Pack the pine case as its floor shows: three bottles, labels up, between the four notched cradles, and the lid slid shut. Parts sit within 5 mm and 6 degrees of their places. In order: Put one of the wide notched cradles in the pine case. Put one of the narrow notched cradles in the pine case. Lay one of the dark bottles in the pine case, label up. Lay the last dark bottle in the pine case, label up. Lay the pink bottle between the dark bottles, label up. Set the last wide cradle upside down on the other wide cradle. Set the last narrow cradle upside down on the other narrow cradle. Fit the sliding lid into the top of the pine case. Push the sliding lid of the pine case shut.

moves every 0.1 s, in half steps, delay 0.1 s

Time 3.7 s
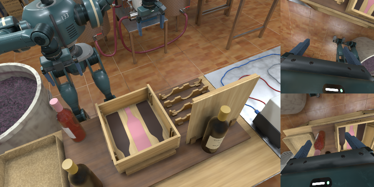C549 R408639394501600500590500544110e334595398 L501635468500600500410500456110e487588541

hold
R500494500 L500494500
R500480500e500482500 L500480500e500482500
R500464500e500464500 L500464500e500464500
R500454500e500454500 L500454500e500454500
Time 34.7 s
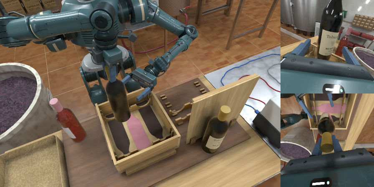C549 R462617370488599491560500420030e394571383 L471652382433501426426500567104e551655484

hold
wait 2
R499490504 L498496502
hold
hold
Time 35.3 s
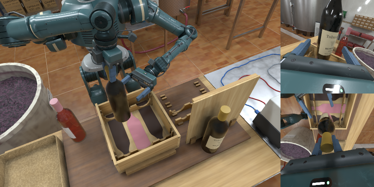C549 R462617370488599491560500420030e394571383 L471652382433501426426500567104e551655484

hold
L496500497
L491500492500500502500e490514490
L483498481e477532482
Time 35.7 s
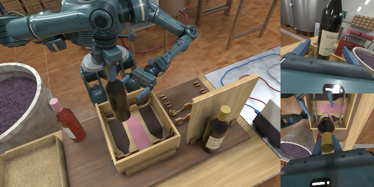C549 R462617371488599491560500420030e394571383 L471652381433501426426500567104e550656483

L476498472
L471498467
L469498466500500502500
L471500469
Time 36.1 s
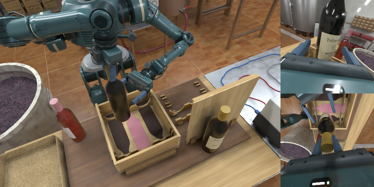C549 R462617370488599492560500420030e394571383 L465651375433500426426499567104e544663476

L474500471
L483500481
L490498488
hold
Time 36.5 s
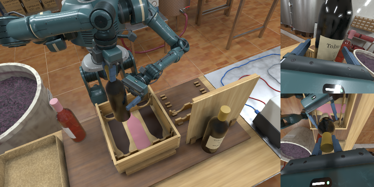C549 R462617370488599492560500420030e394571383 L461652370433499426426499567104e539666472

hold
hold
L500500502500500500460
L500500502500500500460
L500500502500500500460
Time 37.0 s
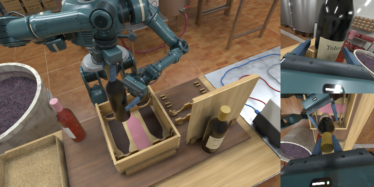C549 R462617370488599491560500420030e394571383 L460651370433499426426499567100e538667471

L500500502500500500460
L500500502500500500460
L500500500500500500460
L500500502500500500490
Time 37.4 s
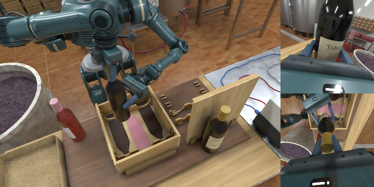C549 R462617371488599492560500420030e394571383 L460651370433499426426499567074e538667471

L500498502500500500490
L500498502500500500490
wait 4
R500500502500500500530
hold
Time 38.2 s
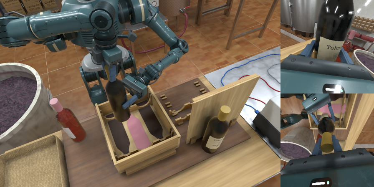C549 R462617370488599492560500420032e394571383 L460652370433500426426498567074e538667471

hold
R500500502
hold
hold
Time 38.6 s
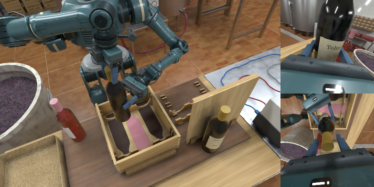C549 R462616371488599492560500420060e394571383 L460652370433501426426498567074e538667472

R498494502
R500480502
R500454502e503476517 L498494502500498500500
R500428502e507456534 L498494500504498501500
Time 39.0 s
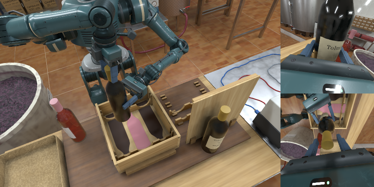C549 R462614370488599492560501420060e394570383 L460652370433500426426499567074e538667471

R483424495e492450537 L496496501510498504500
R454442484e465460527 L496496499515496505500
R426468469e436480505 L492498499524494504500
R407486460e418498492 L492498497530492505500
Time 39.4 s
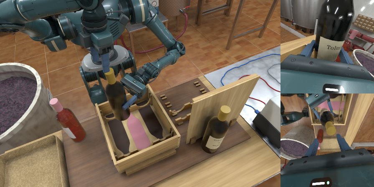C549 R453600367488599492560500420060e388561390 L460653369435509424424489564074e533672471

R400498457e413500498 L492498499533492508500
R401500459e414498508 L494500501533490508500
R417498466e430500506 L494498501534490506500
R443498476e453506502 L494498501534490506500
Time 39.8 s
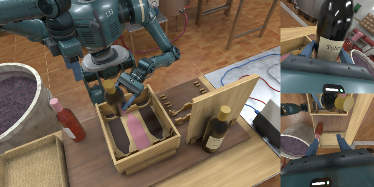C549 R435600359488599492560500420060e375561390 L459654369440525424421473554074e528674468

R468500486500500500500 L492498499533492508500
L494500501533492508500
L494498501532492505500
R500498502 L493500503534492506500
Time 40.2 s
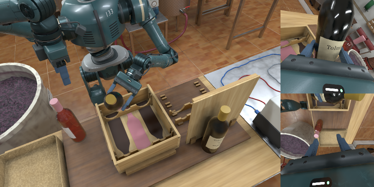C549 R429600357489599492560500420060e368562390 L457655369443542429419457540074e524673460

L491502503534492506500
L493506503534490506500
L493510503534490506500
L493516503534492506500
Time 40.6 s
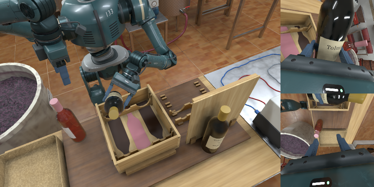C549 R429600357488599492560500420060e368562390 L455657369446559440419445519074e520670451

L493522505534492506500
L493528505533492508500
L493532505535490506500
L493532505535490506500
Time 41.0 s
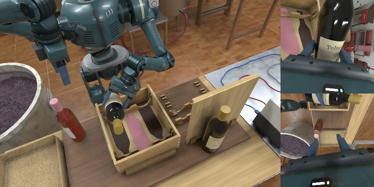C549 R429600357488599492560500420060e368562390 L454664369447571454420439498074e516668446

L493532505534492506500
L493534505534492506500
L493532505532492505500
L495526505528492505500
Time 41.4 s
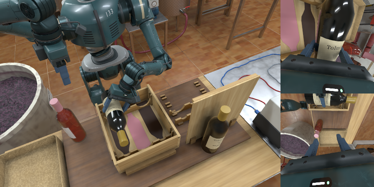C549 R429600357488599492560500420060e368562390 L452672370447579470423440478074e512668443

L497518506522494504500
L497508504513496504500
L500500502506498503500
hold
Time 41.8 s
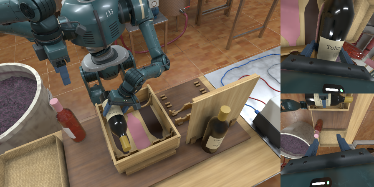C549 R429600357488599492560500420060e368562390 L451676371446581477425442468074e510667442

hold
L500496502
L500500502
L500508502
L500518500498500502500
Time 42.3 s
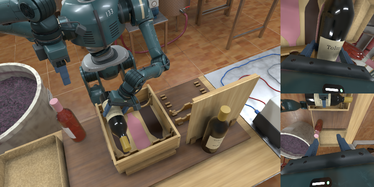C549 R429600357488599492560500420060e368562390 L451678371446581477425442468074e510668443

L500534500
L500548500
L500556502
L498554502
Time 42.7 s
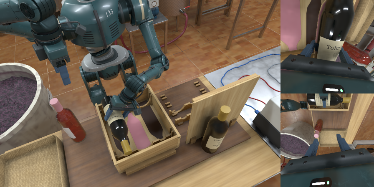C549 R429600357488599492560500420060e368562390 L451688371446581477425441469074e509672447

L496546499
L494534497
L494526499
L494522499
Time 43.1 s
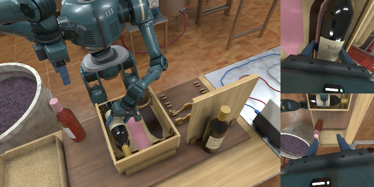C549 R429600357488599492560500420060e368562390 L450697370446581477425441469074e508674449

L498518500500498502500
L498514500
L500510502
L500504500
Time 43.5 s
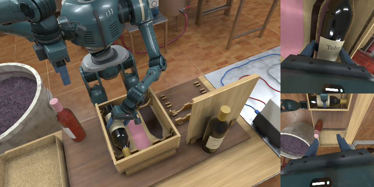C549 R429600357488599492560500420060e368562390 L449702370446581477426441468074e507675450

L502500500
L502502500
hold
hold
L500500500498502498510
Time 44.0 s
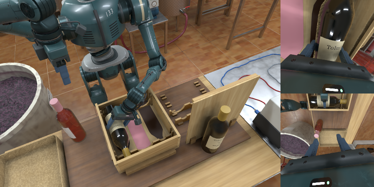C549 R429600357488599492560500420060e368562390 L449703370445580477427440468074e507675450

L500500500498502498507
hold
hold
L502502502500500500500
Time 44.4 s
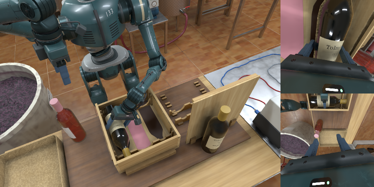C549 R429600357488599492560500420060e368562390 L449703370445580477426441469081e507675450

hold
L510494504
L519478509
L526460513
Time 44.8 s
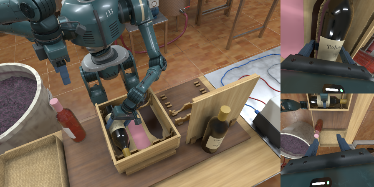C549 R429600357488599492560500420060e368562390 L450702370445580477426441469081e508675451

L530444515
L532426514
L530408515
L535402518501500496500
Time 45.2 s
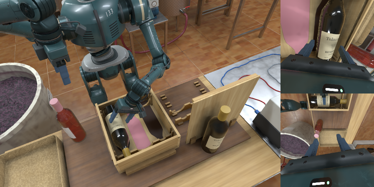C549 R429600357488599492560500420060e368562390 L457689373445580476426440469081e514672450

L546408526501500494500
L561420537501498492500
L576432545502498490500e559468508
L587438549502498486500e588448517
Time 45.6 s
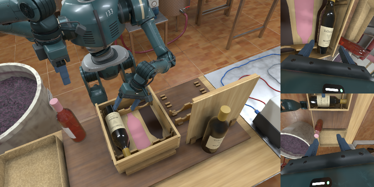C549 R429600357488599492560500420060e368562390 L468670379449583476424444468081e523666449

L589442551502498486500e605426528
L589444551504498487500e607414538
L590442554504498487500e601406548
L590442554504498487500e583416550
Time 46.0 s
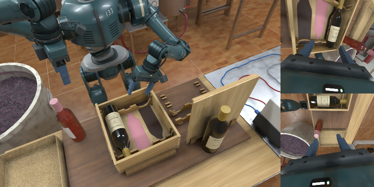C549 R429600357488599492560500420060e368561390 L484659388457587476420451466081e540654454

L590440554502496486500e568420556
L585444549502498486500e557426558
L578450544502498488500e547426559
L561462535502498490500e531446546
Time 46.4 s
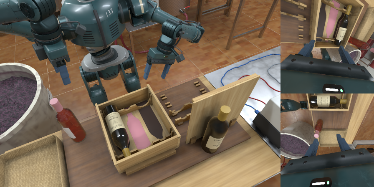C549 R429600357488599492560500420060e368562390 L505646400468592477415461463081e558633468

L541474523
L520486514503500496500
hold
hold
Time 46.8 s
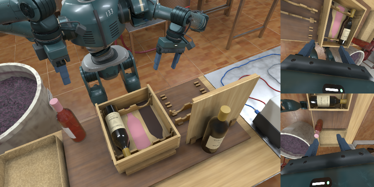C549 R429600357488599492560500420060e368562390 L512641404472593477414465462081e560629472

hold
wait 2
L503502496
hold
hold
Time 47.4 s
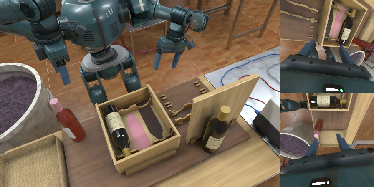C549 R429600357488599492560500420060e368562390 L513641404472593478414465462081e560629472

hold
hold
B501503503
B501508509
B502514516
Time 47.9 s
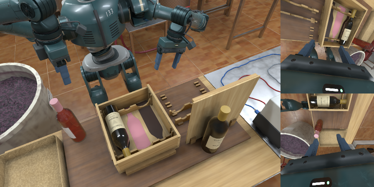C549 R431600357489599492560500420060e370562389 L515641405472593478415465461081e561629473

B503520522
B504525528
B505529533
B505532537
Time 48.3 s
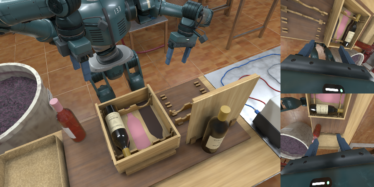C549 R451600360489599491567500425060e387562388 L530641414474593475418465455081e571629486

B505535540
B505536541
B506537543
B506537543
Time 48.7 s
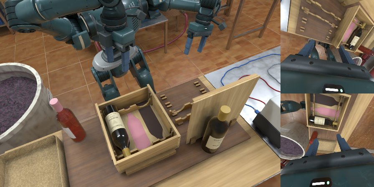C549 R480600368490599490575500434060e413562387 L552641431477593472424465445081e584629507

B505537542
B505535539
B505532535
B504528532
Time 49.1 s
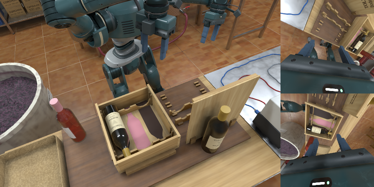C549 R504600378491599489581500442060e433562389 L569641448480593470430465438081e592629524

B503523526
B503518521
B503512515
B501506508
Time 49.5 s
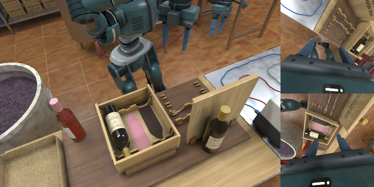C549 R522600386492599488586500448060e452562393 L581641461482593469435465433081e599629542

hold
hold
hold
hold
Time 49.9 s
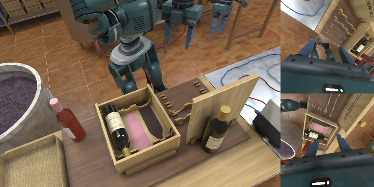C549 R522600386492599488586500449060e453562393 L581641462483593469435465432081e599629542

hold
hold
hold
R503502496500504498500
R507506493500510498500
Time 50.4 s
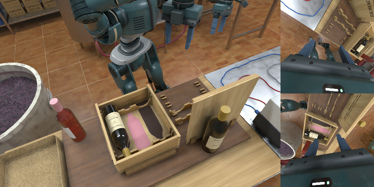C549 R522600386493599488586500449060e453562393 L581641462483593469435465432081e599629542

R514510486501518496500
R521514481501524494500
R526518476502532490500
R527522472502536490500
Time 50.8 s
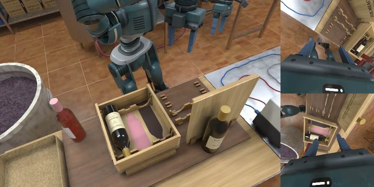C549 R525602383494599490577498437060e455563393 L581641462483593469435465432081e599629542

R529522470500538490500
R531522471500538490500
R531522471502538490500
R531522471502538488500
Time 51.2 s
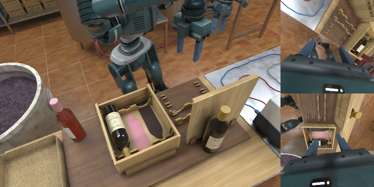C549 R531607377499600491557493418060e459565392 L581641462483593469435465432081e599629542

R529522470500538488500
R529520470500538490500
R531522471502538490500e522506502
R532522469502540490500
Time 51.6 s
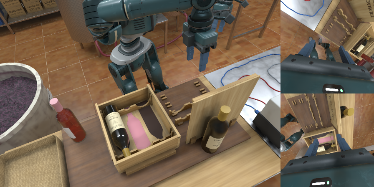C549 R537611371504600491531490406060e463568391 L581641462483593469435465432081e599629542

R532522469500540490500
R529522470500538490500
R529522470502536488500
R530522469502538488500
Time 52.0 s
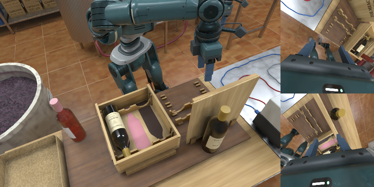C549 R544616364509599490503490401060e468570391 L581641462483593469435465432081e599629542

R530520469502538490500
R531522471500538490500
R531522471500538490500
R530522469502538490500
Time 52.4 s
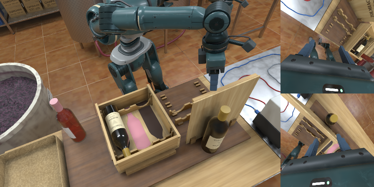C549 R549620358513598488478491403060e472573391 L581641462483593469435465432081e599629542

R530520469502538490500
R530522469500538490500
R530522469500538490500
R530520469502538490500
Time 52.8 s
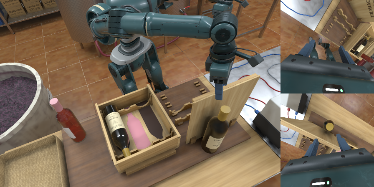C549 R556625351516597484449495414060e480579392 L581641462483593469435465432081e599629542

R527520472502534490500
R522516477499530492500
R515512482499522494500
R510506490501512496500
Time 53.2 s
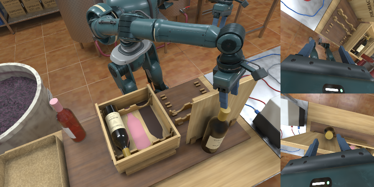C549 R561629345518596481430499429060e486584394 L581641462483593469435465432081e599629542

R505502495500506498500
hold
hold
R500500500
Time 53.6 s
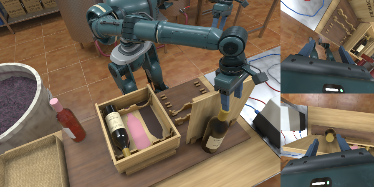C549 R562629344519596480427500432060e487584394 L581641462483593469435465432081e599629542

hold
hold
R500502498
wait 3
R498508500
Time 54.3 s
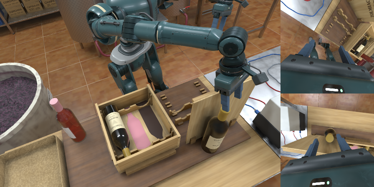C549 R562630344519596480427500432060e488585394 L581641462483593469435465432081e599629542

R498516498
R495530495498500500500
R495542495
R495548495498500500500
